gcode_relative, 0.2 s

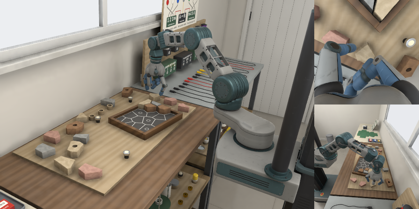R 656 -266 70, 0 0 -100, 97 -24 0, 80, tips 0 -49 157, -23 0 97, 0 50 157, 15 0 130. Base. Camera -81 1128 719, 41 -81 -42, -88 -48 6

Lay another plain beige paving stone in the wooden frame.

G91 G1 X-0.5 Y1.2 Z-10.1 A-0.2 B-0.7 C-0.1 S79.7
